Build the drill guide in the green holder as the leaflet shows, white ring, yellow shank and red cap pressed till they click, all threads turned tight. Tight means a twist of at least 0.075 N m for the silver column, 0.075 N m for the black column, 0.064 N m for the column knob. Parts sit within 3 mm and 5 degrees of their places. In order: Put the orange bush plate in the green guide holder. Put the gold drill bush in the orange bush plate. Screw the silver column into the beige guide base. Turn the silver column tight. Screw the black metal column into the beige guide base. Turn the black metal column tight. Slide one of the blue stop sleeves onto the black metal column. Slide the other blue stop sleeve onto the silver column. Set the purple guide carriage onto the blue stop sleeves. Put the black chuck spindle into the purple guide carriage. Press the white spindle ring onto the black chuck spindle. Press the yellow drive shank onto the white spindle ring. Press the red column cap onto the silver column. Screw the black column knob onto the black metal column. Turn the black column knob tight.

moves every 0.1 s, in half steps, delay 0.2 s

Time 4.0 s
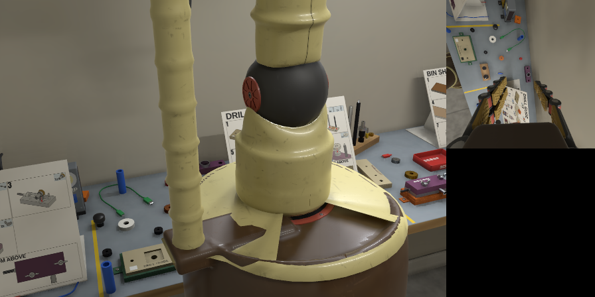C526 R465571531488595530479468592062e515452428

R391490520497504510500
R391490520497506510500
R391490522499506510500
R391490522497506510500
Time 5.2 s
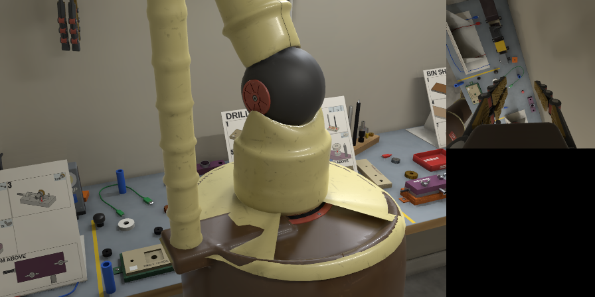C526 R395567546490599511493489599062e476473461

R448508507483504487500
R466516504488502491500
R488524499
R506516496
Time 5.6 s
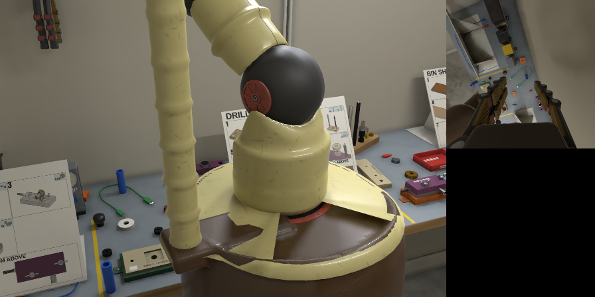C526 R383567548499600498496502600062e459494474

hold
hold
hold
hold
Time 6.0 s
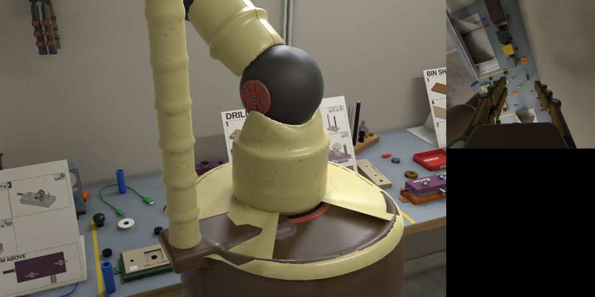C526 R381571548500600496496504600062e457498476

R500504500e487538515
R504508498e489540515
R506514496e489546513
R506520496e487552513
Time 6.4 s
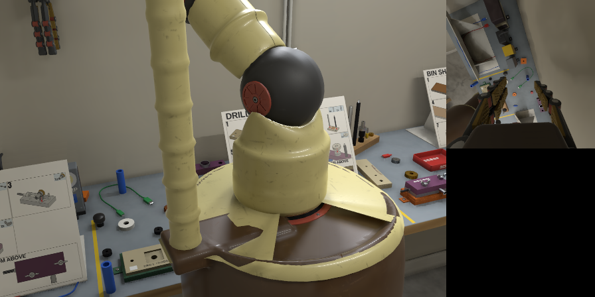C526 R380572549500600496496504600062e456500477

R506530496e487564513
R506540496e487574513
R504548498e489578513
R504552498e489576511
